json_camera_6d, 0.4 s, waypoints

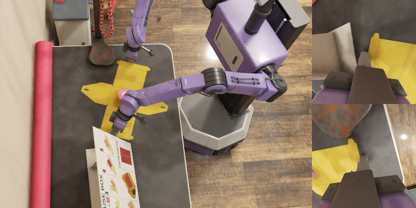R -115 -208 1887, -14 40 91, 21 -88 42, 0. L -188 137 1719, -43 71 55, 12 -56 82, 0. Base. Camera 1654, 10 -41 -91
{"right": {"position": [-0.115, -0.208, 1.887], "rotation": [-0.969, -0.246, -0.037, 0.208, -0.882, 0.423], "gripper": 0.000}, "left": {"position": [-0.188, 0.137, 1.719], "rotation": [-0.892, -0.424, -0.154, 0.125, -0.560, 0.819], "gripper": 0.000}, "base": [0.000, 0.000, 0.000]}

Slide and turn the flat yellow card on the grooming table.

{"right": {"position": [-0.115, -0.210, 1.889], "rotation": [-0.979, -0.192, -0.061, 0.149, -0.892, 0.427], "gripper": 0.001}, "left": {"position": [-0.166, 0.136, 1.723], "rotation": [-0.909, -0.376, -0.180, 0.078, -0.577, 0.813], "gripper": 0.000}, "base": [0.000, 0.000, 0.000]}
